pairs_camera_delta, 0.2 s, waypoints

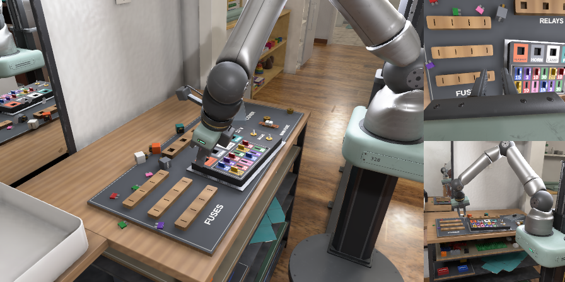R -19 37 762, -21 65 73, 44 -60 67, 26. Base. Camera 521, 0 -87 -49

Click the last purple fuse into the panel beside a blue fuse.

position x=-21 y=+16 z=-27 rotation rx=-1.5 ry=-7.8 rz=+3.7 | base forward=+0 left=+0 turn_left=+0.0
